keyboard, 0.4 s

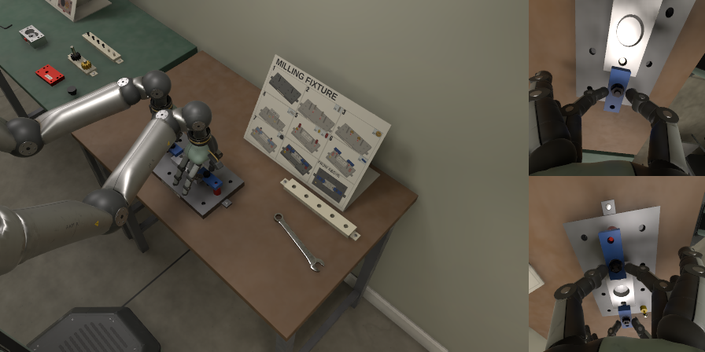R -173 1067 799, -1 100 0, -75 -1 -66, 23, tips 0 -22 144, 23 89 139, 0 19 146, -23 89 140. L -286 1067 912, 0 100 0, -59 0 -81, 24, tips 0 22 145, 23 -92 137, 0 -20 146, -23 -93 137. Base. Camera 1158, 0 81 59, 100 0 0

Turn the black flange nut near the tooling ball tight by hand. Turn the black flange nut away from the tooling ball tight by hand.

R> r2 s1 q35 thumb 0 1 1 index 0 7 -6 ring 0 6 -6 L> r2 q35 x1 index 0 -6 -5 ring 0 -5 -4
